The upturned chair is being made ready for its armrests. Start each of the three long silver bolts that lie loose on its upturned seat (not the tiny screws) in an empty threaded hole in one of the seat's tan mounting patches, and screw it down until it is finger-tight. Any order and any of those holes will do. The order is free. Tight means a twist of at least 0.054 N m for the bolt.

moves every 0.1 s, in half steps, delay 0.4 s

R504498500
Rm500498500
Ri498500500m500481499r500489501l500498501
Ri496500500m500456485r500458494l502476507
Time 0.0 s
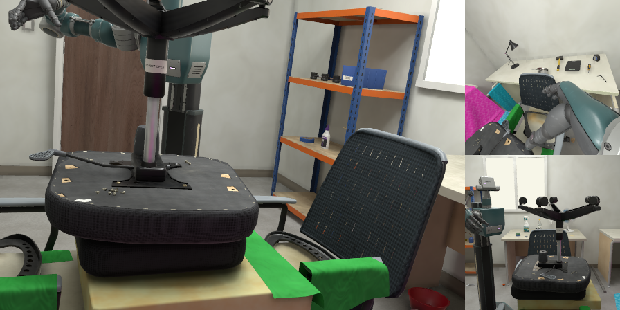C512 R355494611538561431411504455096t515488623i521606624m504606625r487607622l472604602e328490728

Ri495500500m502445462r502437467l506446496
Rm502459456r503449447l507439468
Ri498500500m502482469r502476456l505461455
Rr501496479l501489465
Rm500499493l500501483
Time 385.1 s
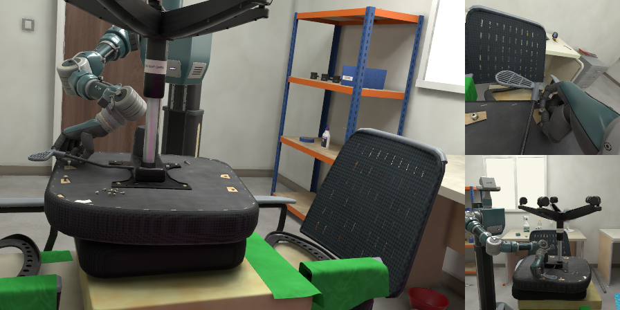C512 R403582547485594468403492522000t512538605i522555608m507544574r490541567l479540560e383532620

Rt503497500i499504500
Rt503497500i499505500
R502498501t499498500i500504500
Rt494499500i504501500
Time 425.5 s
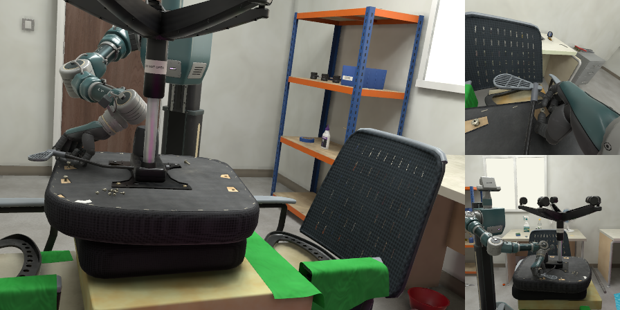C512 R404582546481591463405492529004t513533605i524560608m507544574r490541567l478540560e386533620

Rt505505499
Rt504502500
Ri498497499
Rt504501499i497498499
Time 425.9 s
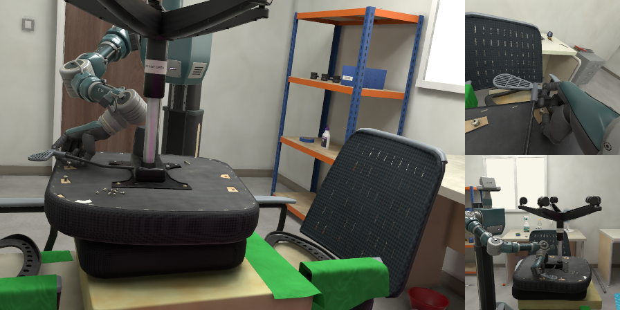C512 R404582546481591463405492529000t509537605i527554607m507544574r490541567l478540560e386533620

hold
Rt505502498i496498498
Rt505502498
Rt505503498i497497498
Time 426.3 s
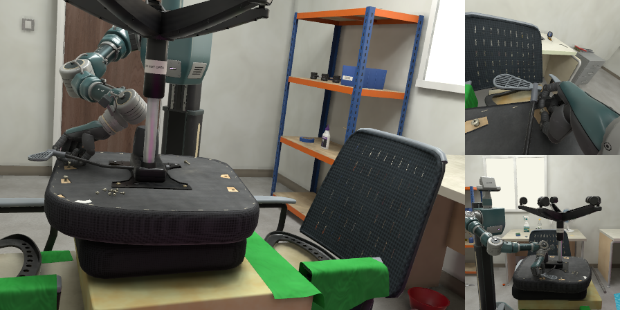C512 R404582546481591463405492529000t512538606i525554608m507544574r490541567l478540560e386533620

Rt505503498
Rt503499500i499501500
Rt502499500i499503500
Rt501498500i500505500
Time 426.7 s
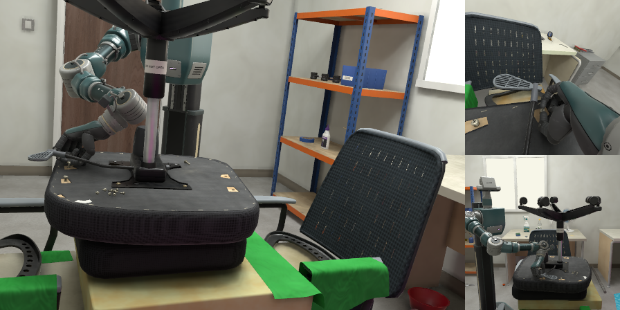C512 R404582546481591463405492529000t515536606i520555608m507544574r490541567l478540560e386533620

Rt499498500i501504500
Rt495499500i504502500
Rt492501500i508498500
Rt491502500i508496500
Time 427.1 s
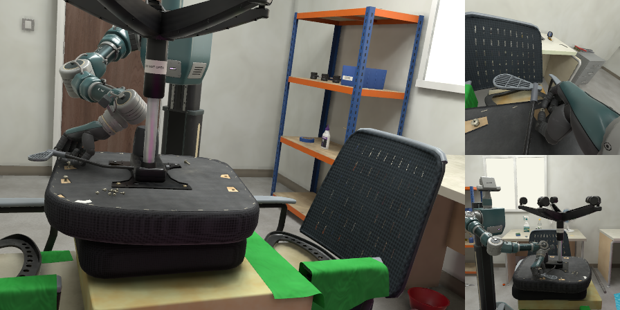C512 R404582546481591463405492529001t518535606i519558608m507544574r490541567l478540560e386533620

Rt494502500i505496500
Rt499504499i500495499
Rt503505499i497494498
Rt505506499i496494498
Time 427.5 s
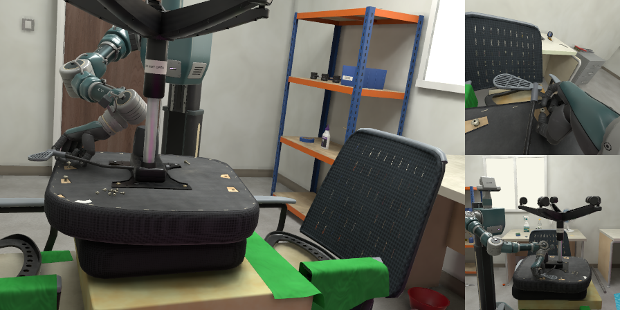C512 R404582546481591463405492529003t512534606i525559608m507544574r490541567l478540560e386533620

Rt504503500i497496499
hold
hold
Rt503502499
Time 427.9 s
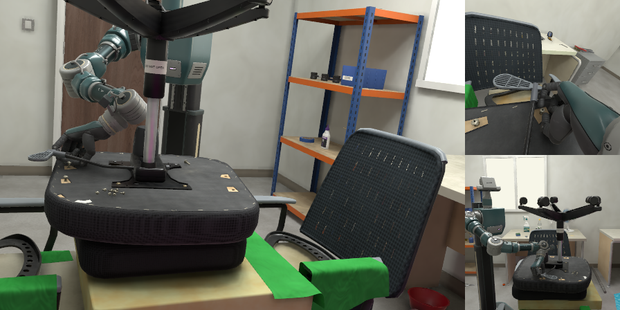C512 R404582546481591463405492529000t510538605i526553607m507544574r490541567l478540560e386533620

hold
Ri497498499
Rt503502499
Ri498498498
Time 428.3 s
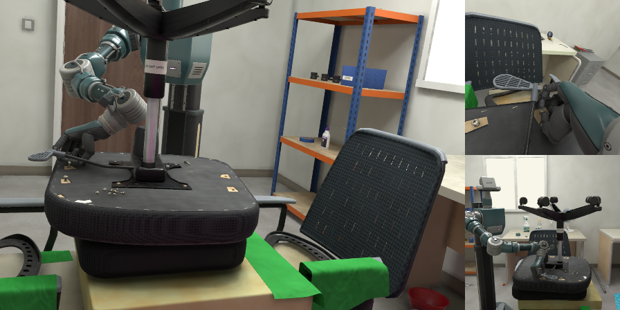C512 R404582546481591463405492529000t511538606i525553608m507544574r490541567l478540560e386533620

hold
Rt499498500i501501500
Rt498497499i502504500
Ri503504500
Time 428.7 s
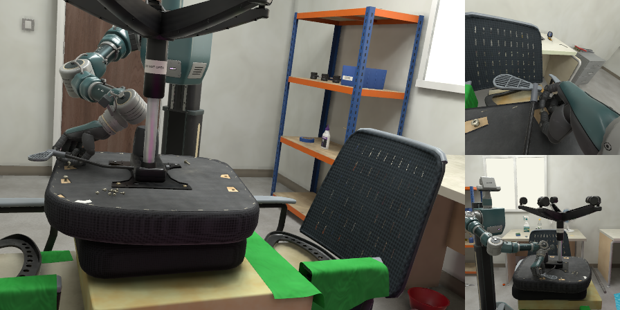C512 R404582546481591463405492529000t512537606i523554608m507544574r490541567l478540560e386533620

Rt498498500i503502500
Rt498500500i503500500
Rt497501500i502499500
Rt498501500i501498500
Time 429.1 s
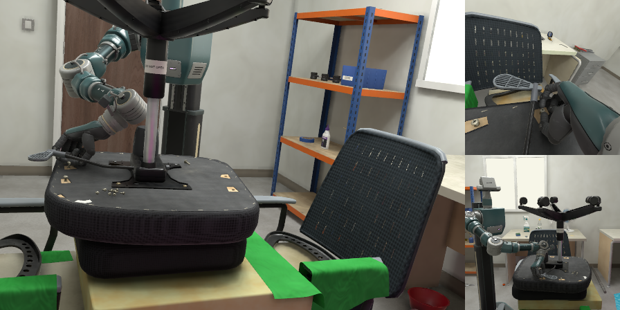C512 R404582546481591463405492529000t511535605i524557608m507544574r490541567l478540560e386533620

Rt500502500i499497500
Rt503504500i498495499
Rt504506499i496494498
Rt505504500
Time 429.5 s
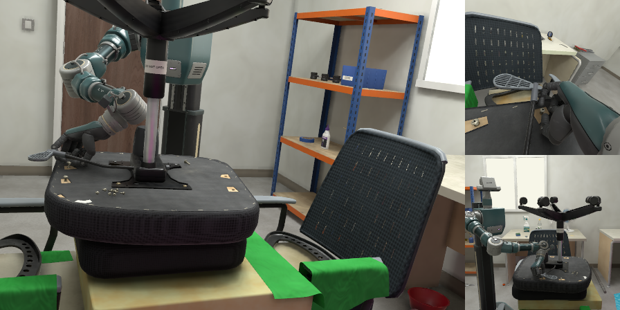C512 R404582546481591463405492529001t508535605i528557608m507544574r490541567l478540560e386533620

hold
Rt503502499i498497499
hold
hold
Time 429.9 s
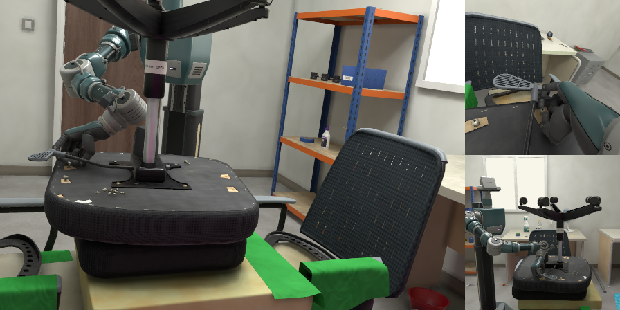C512 R404582546481591463405492529000t511538605i525553607m507544574r490541567l478540560e386533620

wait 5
Rt499500499i500500499
Rt497498500i503503500
Rt497497500i503504500
Rt500497500i501504500
Rt504497500i497504500
Rt507498500i493504500
Rt507498500i493503500
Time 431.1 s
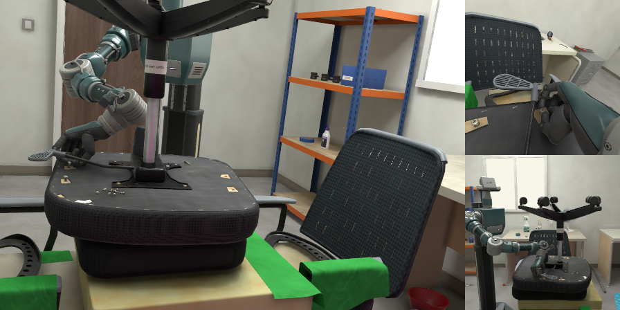C512 R404582546481591463405492529000t510537605i526555608m507544574r490541567l478540560e386533620

Rt499500500i501500500
Rt500499501i499501500
Rt502498501i497502500m499500501l501499500
Rt504501501i496498500
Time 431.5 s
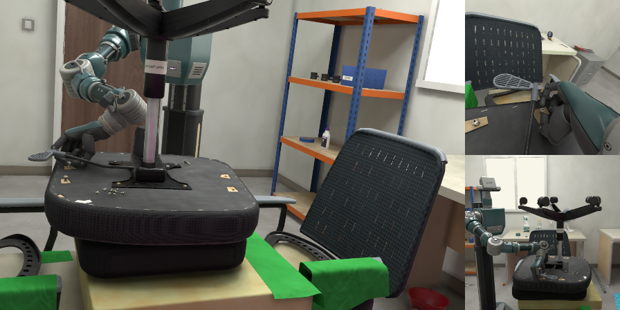C512 R404582546481591463405492529004t514534605i522560608m507544574r490541567l478540560e386533620

Rt502504500i498495500
hold
Rt500504500i500495500
Rt500498500i500495500
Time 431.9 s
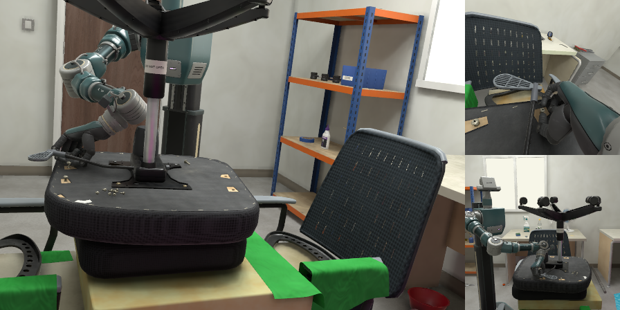C512 R404582546481591463405492529006t516532606i519562608m506544574r490541567l478539560e386533620

Rt500500499i500498499m500500499r500500499l500500499
Rt501502498i501498498m500500497r500500497l500500497
Rl501500497
Rt501504499i501497499m500500497r500500497
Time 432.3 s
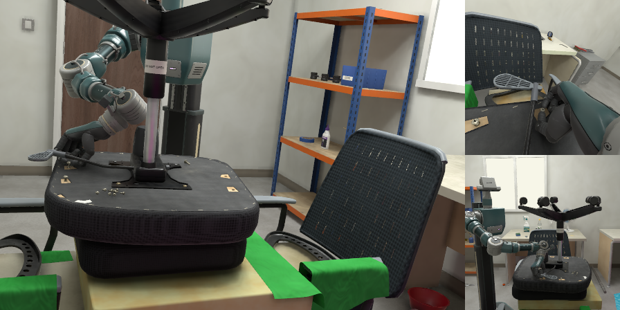C512 R404582546481591463405492529001t517534607i518556609m506544574r490541566l479539560e386533620

Ri500497499m500500497r500500497l501501497
Rt500503499m500500497
Rm500500497r500500497
hold
Rm500500498r500501498l500501499
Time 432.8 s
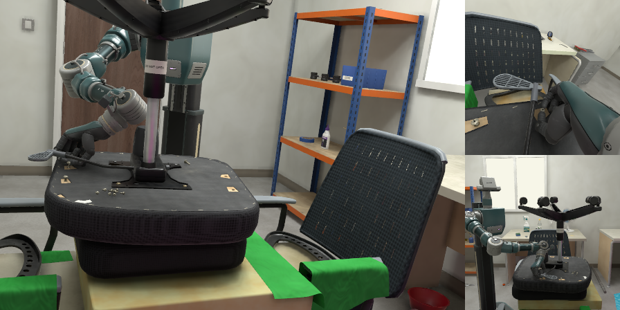C512 R404582546481591463405492529000t518535606i519556608m506544571r490540563l479539557e386533620

hold
hold
hold
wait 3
Rt500501499i500499499m500500501r500500501l500500501
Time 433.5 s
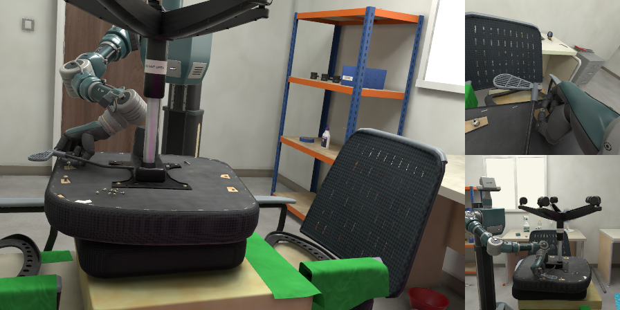C512 R404582546481591463405492529001t517535606i518557608m506544567r490541560l479541554e386533620

Rt500498500i500504500m500500502r500500502l500500502
Ri501505500m500500503r500500503
Rt497498500i504503500m500500503l501499502
Rt493500500i507500500m500500503r500500502l501499502
Rt491501500i508497500r500499502
Rt493502500i505496500m500500502l500500502
Rt498504500i501495500r500500501
Rt502506499i497494499r500500501
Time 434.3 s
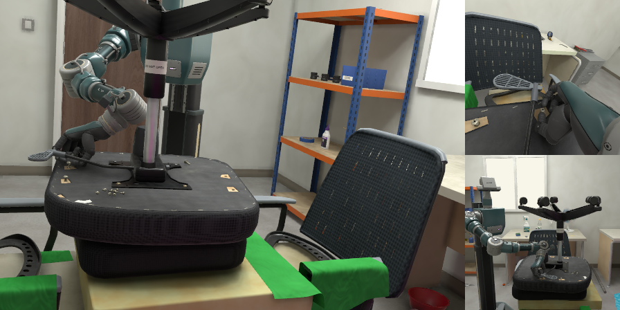C512 R404582546481591463405492529004t514533606i523560608m506544570r490541563l479540556e386533620

Rt504507499i496494498m500500501
Rt505504499r500500501
hold
Rt504502499i498497499l500500501
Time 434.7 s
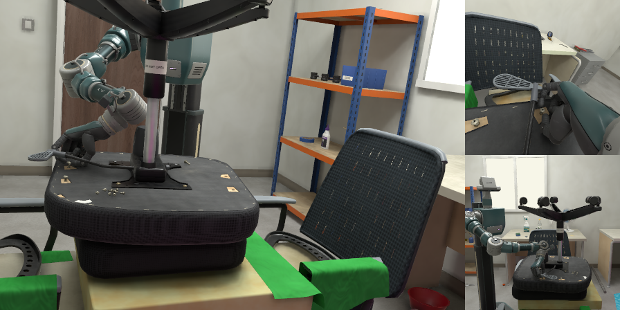C512 R404582546481591463405492529000t509537606i526555608m506544572r490541564l479540558e386533620

Rt504502499i497498499
Rt505502498m500500501r500500501
Rt505502499i496497498
Rt506502499i497497498
hold
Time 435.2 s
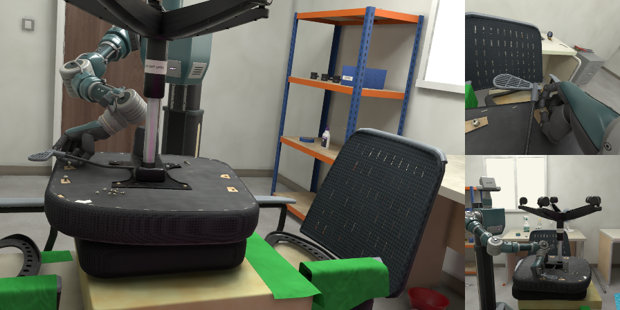C512 R404582546481591463405492529000t512538606i524554608m506544573r490541565l479540559e386533620

hold
Rt502499500i499501500
Rt502498499i499504499
Rt502497499i499505499
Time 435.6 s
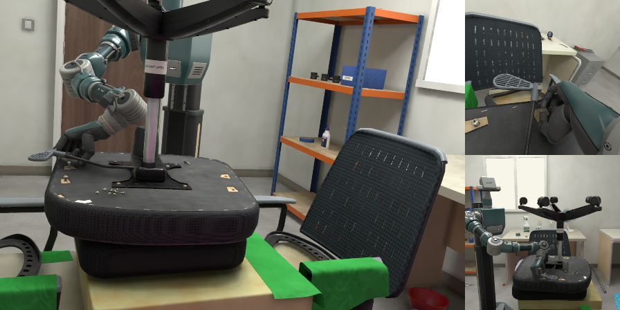C512 R404582546481591463405492529000t516536607i519556609m506544574r490541566l479540559e386533620

Rt499498499i502504499
Rt494499500i505501500
Rt490501500i508498500
Rt490502500i507496500
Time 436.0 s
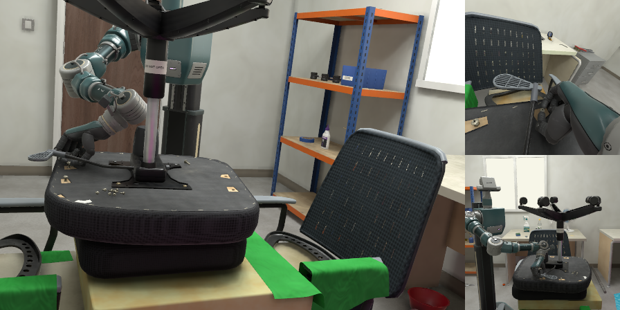C512 R404582546481591463405492529003t519534606i518559608m506544574r490541566l479540559e386533620

Rt495503500i504496500
Rt501505500i500495500
Rt504507499i496494499
Rt505505499i496494498
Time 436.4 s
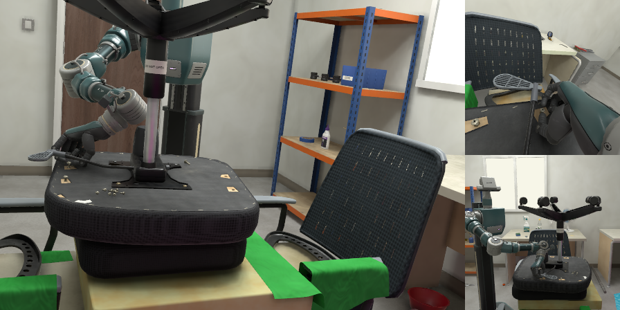C512 R404582546481591463405492529003t511533606i525559608m506544574r490541566l479540559e386533620

Ri497496499
Rt504502499
Rt504502499i497498498
Rt505502499
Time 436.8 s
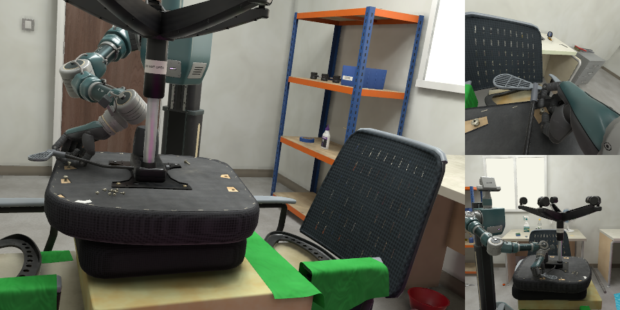C512 R404582546481591463405492529000t510539606i525554608m506544574r490541566l479540559e386533620

Rt505502499i496498498
Rt506502498
Ri497497498
Rt505503498
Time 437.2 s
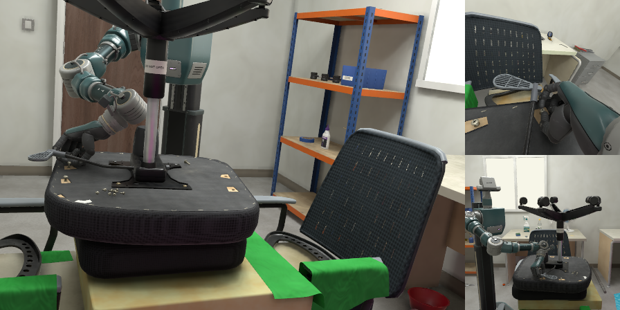C512 R404582546481591463405492529000t512538606i523555608m506544574r490541566l479540559e386533620

Rt502500500i499501500
Rt502498500i500503500
Rt501497499i499505500
Rt500498499i500504500
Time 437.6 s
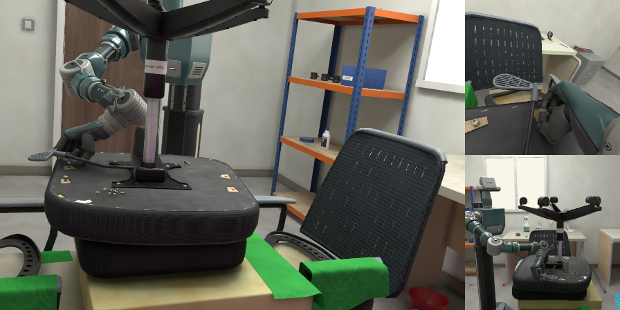C512 R404582546481591463405492529000t516536606i519556608m506544574r490541566l479540559e386533620

Rt496499500i504502500
Rt492501500i508499500
Rt490502501i509496500
Rt493502500i505496500
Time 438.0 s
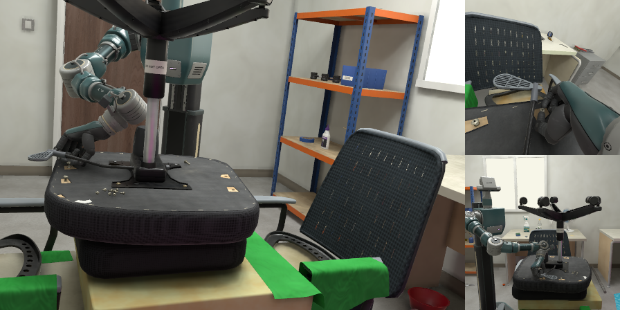C512 R404582546481591463405492529004t518533606i518560608m506544574r490541566l479540559e386533620

Rt498504500i500495499
Rt503506499i497494499
Rt505506499i496494499
hold
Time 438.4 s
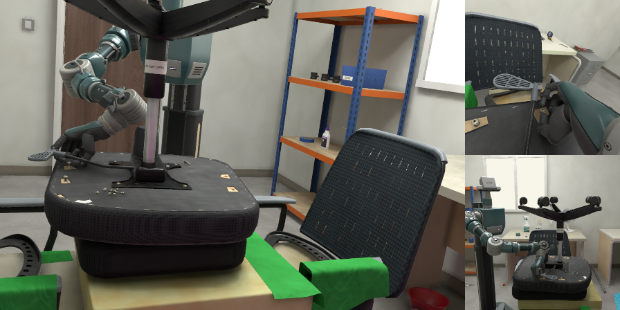C512 R404582546481591463405492529002t509534606i527558608m506544574r490541566l479540559e386533620

Rt504502499
Ri498497498
Rt504501499i497498498
Rt505502499i496498498
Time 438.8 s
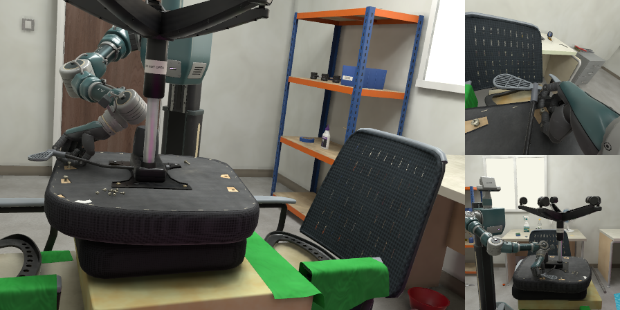C512 R404582546481591463405492529000t511539606i525554608m506544574r490541566l479540559e386533620

Rt506502499
Ri497497498
Rt505503498
hold
